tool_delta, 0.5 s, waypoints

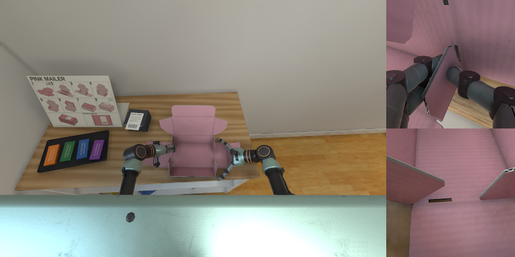R 125 737 251, -81 57 14, 9 -11 99, 126, tips 0 -102 126, 12 101 129, -12 100 130. L -116 733 313, 50 74 45, -87 43 26, 0, tips 0 3 143, 12 -9 147, -12 -10 147. Base. Head 0 60. Camera 770, 0 86 51, 100 0 0

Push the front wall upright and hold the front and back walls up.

R507519522498501505500t500500500i500501499m500503499 L505502504500502499500t500489496i500529480m500527484 B500500500
